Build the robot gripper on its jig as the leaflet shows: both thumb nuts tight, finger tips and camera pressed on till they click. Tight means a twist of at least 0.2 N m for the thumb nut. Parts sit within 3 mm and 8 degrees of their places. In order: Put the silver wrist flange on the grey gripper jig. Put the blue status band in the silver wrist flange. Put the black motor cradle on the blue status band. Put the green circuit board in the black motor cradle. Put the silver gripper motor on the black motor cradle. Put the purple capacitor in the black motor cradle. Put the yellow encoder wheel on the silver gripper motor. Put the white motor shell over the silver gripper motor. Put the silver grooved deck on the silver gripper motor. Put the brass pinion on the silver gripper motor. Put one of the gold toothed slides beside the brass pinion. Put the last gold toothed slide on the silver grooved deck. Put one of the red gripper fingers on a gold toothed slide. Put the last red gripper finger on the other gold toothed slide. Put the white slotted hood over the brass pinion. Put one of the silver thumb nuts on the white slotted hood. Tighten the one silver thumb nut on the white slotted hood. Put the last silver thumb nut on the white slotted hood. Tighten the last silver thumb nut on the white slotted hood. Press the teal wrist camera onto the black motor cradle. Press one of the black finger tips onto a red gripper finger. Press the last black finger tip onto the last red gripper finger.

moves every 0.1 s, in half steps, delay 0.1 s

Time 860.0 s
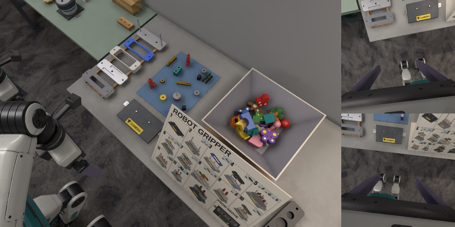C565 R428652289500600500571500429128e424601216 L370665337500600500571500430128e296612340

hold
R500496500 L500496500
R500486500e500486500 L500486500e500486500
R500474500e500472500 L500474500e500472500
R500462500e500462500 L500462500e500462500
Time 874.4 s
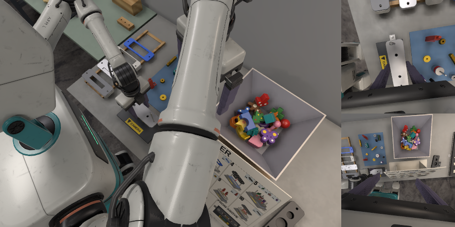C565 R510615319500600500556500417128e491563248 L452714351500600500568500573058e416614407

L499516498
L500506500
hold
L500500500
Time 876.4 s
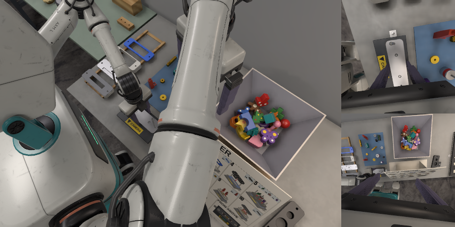C565 R509615319500600500556500417128e491563248 L453722351500600500568500573058e418619407

hold
L500502500500500500512
hold
hold
L497502500498500501500
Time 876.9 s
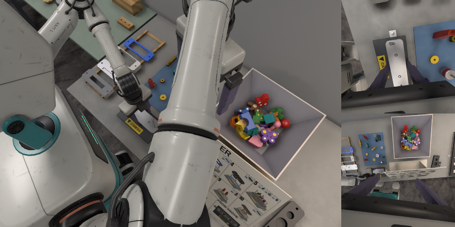C565 R510615319500600500556500417128e491563248 L453722351500600500568500573070e418619407

hold
hold
hold
hold
L499484498
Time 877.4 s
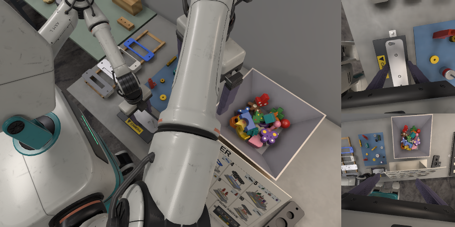C565 R510615319500600500556500417128e491563248 L453722351500600500568500573070e418619407

L500464503500500500506
L505444519e471460508
L507438538e456456513
L515448565
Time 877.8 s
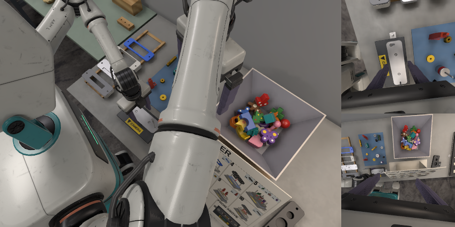C565 R509615319500600500556500417128e491563248 L454713354500600500568500573076e412612409

L519464587
L521470596
L521470599
L521472599
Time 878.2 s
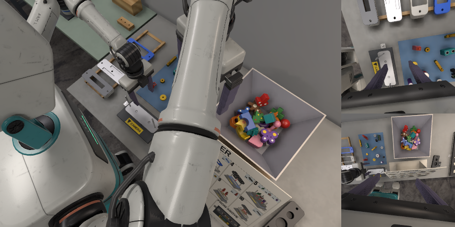C565 R510615319500600500556500417128e491563248 L457705373500600499568500573076e397610413

L517476600
L508480602
L501484602e467500504
L492488602
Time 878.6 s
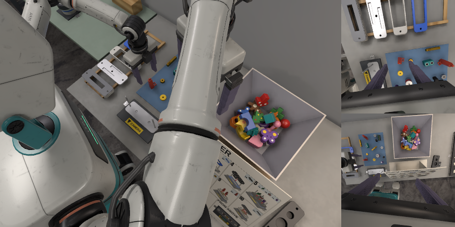C565 R510615319500600500556500417128e491563248 L460699395500600499568501573076e389611414

L482494602
L474502601501498502500
L468506601
L463508597
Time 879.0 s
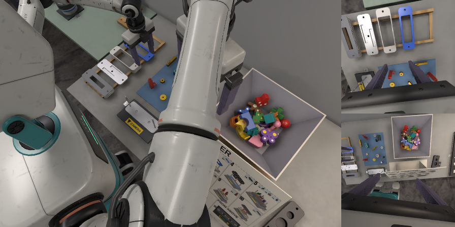C565 R509615319500600500556500417128e491563248 L455699418500600499568501573076e381614415

L462512596e476512502
L462520593e483510501
L466532585e491516502
L474554563e503522503
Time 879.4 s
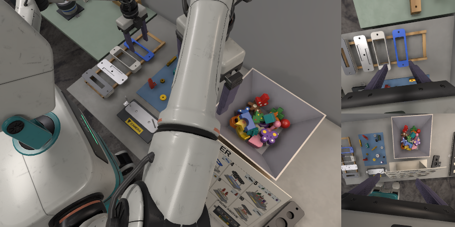C565 R509615319500600500556500417128e491563248 L446702438500600499568501573076e377618416

L485570538e510524502
L494560518e511516501
L499538506
L502518499
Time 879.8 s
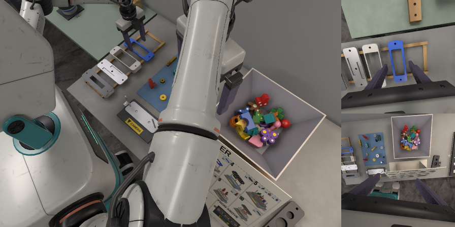C565 R510615319500600500556500417128e491563248 L443715446499600499568501573076e380622416

hold
L500502500
hold
hold
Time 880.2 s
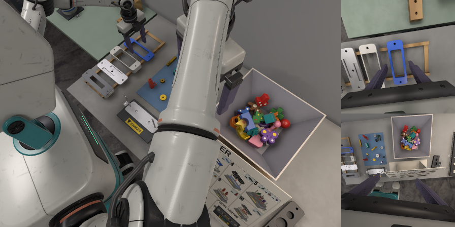C565 R510615319500600500556500417128e491563248 L443717446500600499568501573076e380622416

hold
L499510498502500499500
L499522498
L499524498e496520501
L500518500
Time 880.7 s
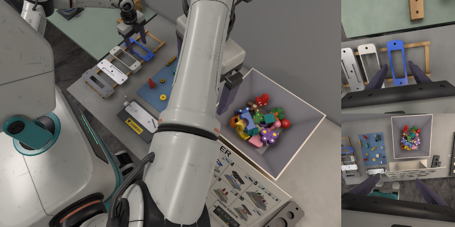C565 R509615319500600500556500417128e491563248 L443720445500600500568500573076e380624416

L500510500
hold
L500500500
L500500500500500500460
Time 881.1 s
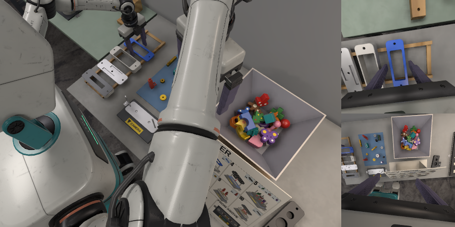C565 R510615319500600500556500417128e491563248 L443722445500600500568500573076e380625416

L500500500500500500460
L500500500500500500460
hold
hold
L500500500500500500460
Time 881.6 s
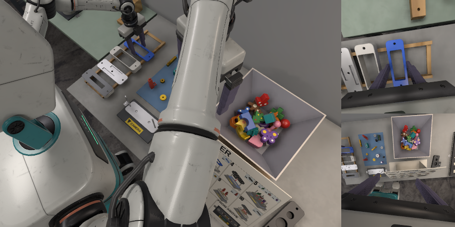C565 R510615319500600500556500417128e491563248 L443722445500600500568500573057e380625416

L500500500500500500490
L500500500500500500490
L500500500500500500490
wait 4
L500482500
L499460496
L498444478
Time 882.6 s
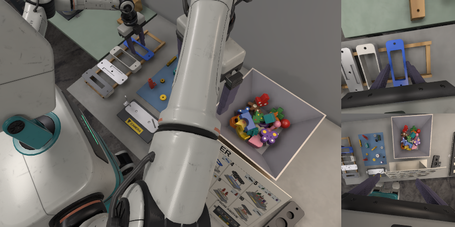C565 R510615319500600500556500417128e491563248 L443717445500600500568500574057e378624416

L496442460
L493456444
L493472431
L492480427
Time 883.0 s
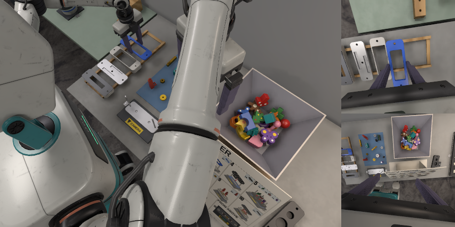C565 R510615319500600500556500417128e491563248 L442708433500600501568499573057e371621415

L492482424
L495484424
L499484423
L500484428
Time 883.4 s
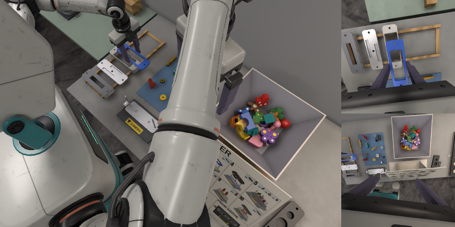C565 R509615319500600500556500417128e491563248 L441704416500600501568499573057e368620415

L503484433e510488500
L507486435e516484500
L508486434
L511484434
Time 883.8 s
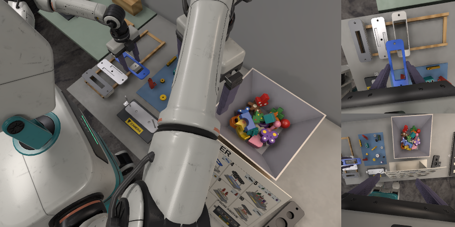C565 R510615319500600500556500417128e491563248 L443700402500600501568499574057e370618415

L511484434
L511486434
L512486436
L512486436
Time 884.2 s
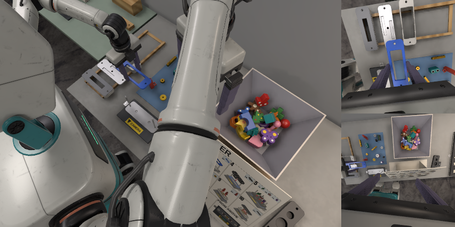C565 R509615319500600500556500417128e491563248 L445697387500600501568499574057e377615415

L512486436e542480497
L512484436e545476495
L512484436497500500500e548480492
L512486436e551482490
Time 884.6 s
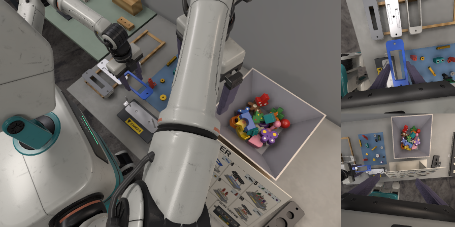C565 R509615319500600500556500417128e491563248 L448694373500600500568500574057e388610414

L512486436e554482487
L512484436e554480484
L511486434e555480481
L511494437e556486480
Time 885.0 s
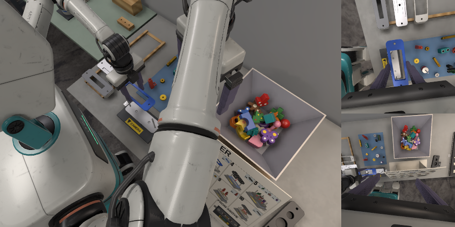C565 R510615319500600500556500417128e491563248 L451691359500600500568500574057e400606411

L511504444e553490480
L506516467
L503524487
L499518498
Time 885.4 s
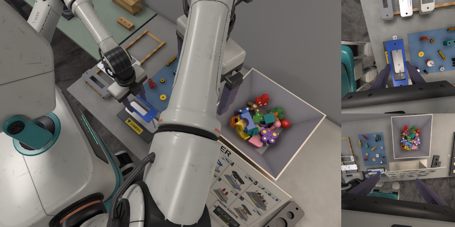C565 R510615319500600500556500417128e491563248 L453694351500600500568500574057e409605408

L500508500
hold
hold
L500502500
hold
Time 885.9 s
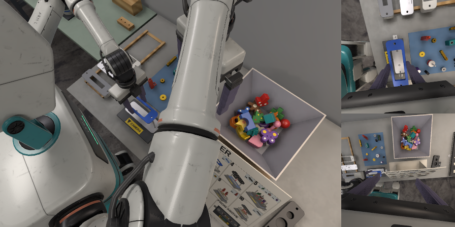C565 R510615319500600500556500417128e491563248 L453695351500600499568500574057e409606408

hold
hold
L501506502
L501514502
L500516500
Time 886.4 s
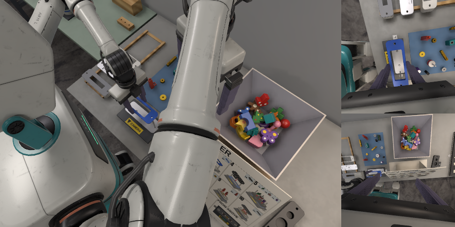C565 R509615319500600500556500417128e491563248 L453696351500600499568500573057e409607408

L498514501
L498520501
L500528500
L500542500
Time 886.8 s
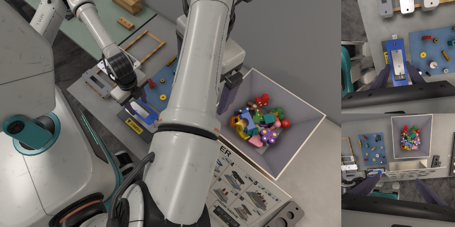C565 R509615319500600500556500417128e491563248 L453699351500600499568501573057e410609409

L500554500
L500558500e519526498
L500556500
L500548500502500499500
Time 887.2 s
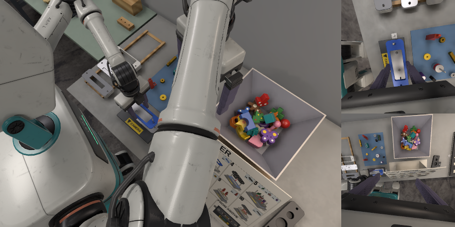C565 R509615319500600500556500417128e491563248 L453711351500600499568501574057e414614408

L500540500
L500528500
L500516500
hold
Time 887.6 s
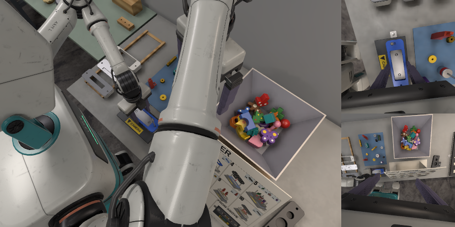C565 R510615319500600500556500417128e491563248 L453720351500600500568500574057e417620408

hold
hold
L500502500500500500513
L500500500
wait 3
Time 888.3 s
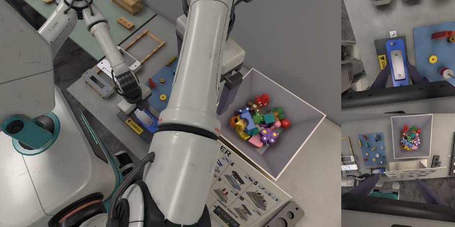C565 R510615319500600500556500417128e491563247 L453720351500600500568500574065e417620408

hold
hold
hold
Re508508501
Re524520498
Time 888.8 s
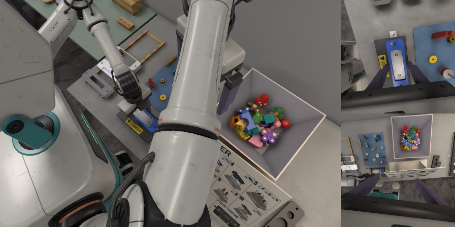C565 R509615319500600500556500417128e492563248 L453720351500600500568500574070e417620408

Re537526498
Re540528501
Re538530503
Re535532505
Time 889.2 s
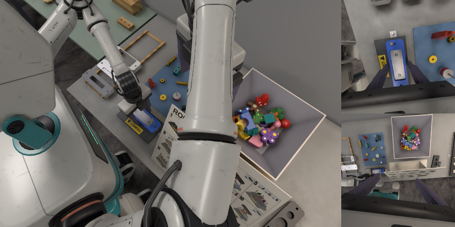C565 R510615319500600500556500417128e498568247 L453720351500600500568500574070e416620408

Re535534508
Re532532510
hold
hold
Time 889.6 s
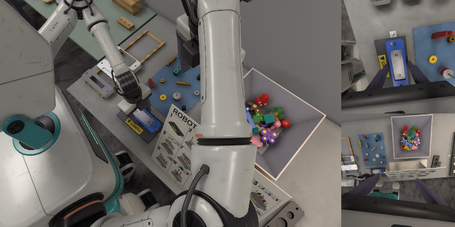C565 R510615319500600500556500417128e506576249 L453720351500600500568500574070e416620408

hold
R511504486500514500479 L498482501
R526510471500532500500e496492467 L500462503
R540516454500548500500e498494453 L500444510
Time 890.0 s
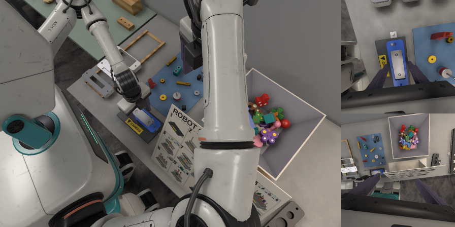C565 R512616316500600500546500411128e506575246 L453716351500600500568500574070e415618408

R550520444500560500500e504504445 L499436521
R556522439500564500500e509510444 L498446523498500501500
R559522439500566500500e507510448 L498464517
R556522439500566500500e504510451 L499482508
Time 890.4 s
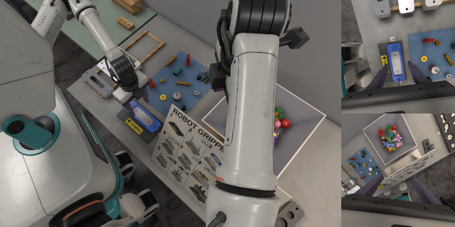C565 R525620303500600500499500400107e507576234 L452705355500600499568501573070e407612410

R556522439500566500500e503512453
R556520439500566500500e503512456
R556520439499566498500e501512460
R556522439499566498500e502514465
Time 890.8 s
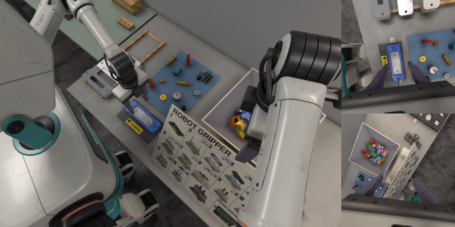C565 R537625290500600500450500413107e508579223 L452704356500600499568501574070e407611410

R556522439500566500500e506520467
R558522438500566500500
R558522438499566498500
R556520439499566498500
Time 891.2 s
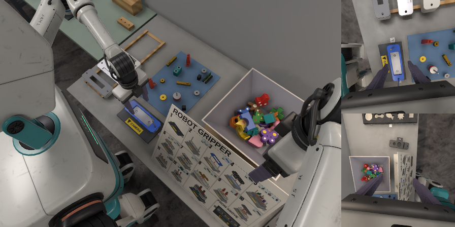C565 R550630276500600500414500450107e509584216 L452704356500600499568501574070e407611410

R555520440500566500500
R556522439500566500500
R558522438499566498500
R556524439497566500500
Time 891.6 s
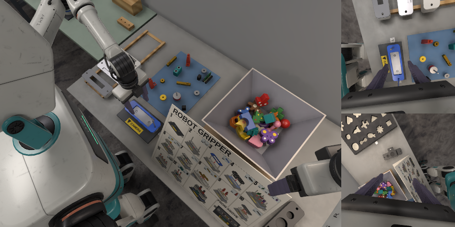C565 R561634264500600501400500492107e510587213 L452704356500600499568501574070e407611410

R555526440499566498500
R556534439499566498500e514530491
R556544439500564500500e518536493
R551564446500558500500e516542487
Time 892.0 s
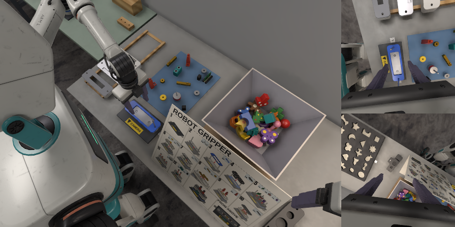C565 R575643249499600500412499548107e514594211 L452704356500600499568501574070e407611410

R543582455499548498500e515544483
R529596469499532498500e512550477
R516604485499518498500e508552475
R508608494499508498500e505556475
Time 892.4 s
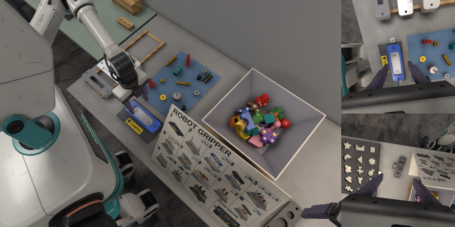C565 R582663242499600500428500570107e517604207 L452704356500600499568501574070e407611410

R502608499
R500608500502500499500
R500608500
R500608500
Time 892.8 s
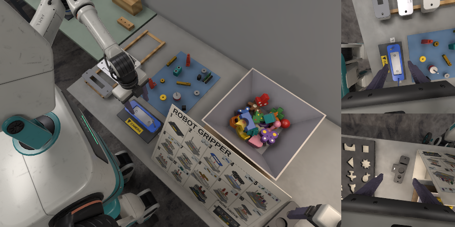C565 R582687242500600500429500571107e518614204 L452704356500600499568501574070e407611410

R500606500
R500602500
R500592500
R500568500
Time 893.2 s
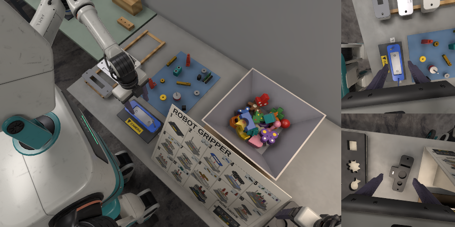C565 R582710242499600500429500570107e520622206 L452704356500600499568501574070e407611410

R500542500
R500520500
hold
R500500500
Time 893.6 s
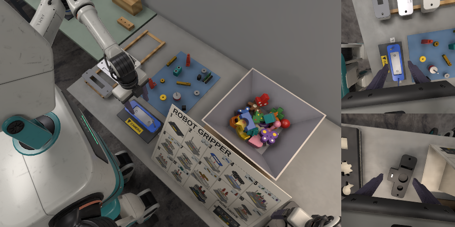C565 R582716242500600500429500571107e520624207 L452704356500600499568501574070e407611410

R500500500
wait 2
R497504503500512500500
R494510505500522500500
R494522502500518500500
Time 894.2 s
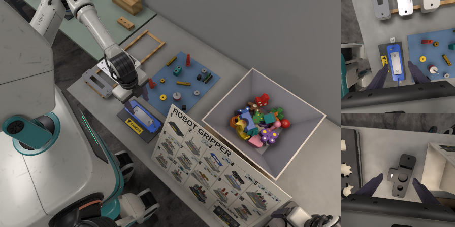C565 R582717242500600500435500576107e520624207 L452704356500600499568501574070e407611410

R497532503500510500500
R498530501
R500522500500502500500
R501512502
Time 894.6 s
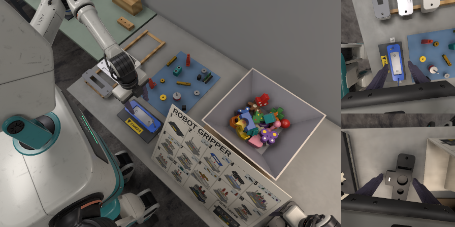C565 R581723242500600500439500579107e521627208 L452704356500600499568501574070e407611410

hold
hold
R500500497500500500460
R500500497500500500460
R500500500500500500460
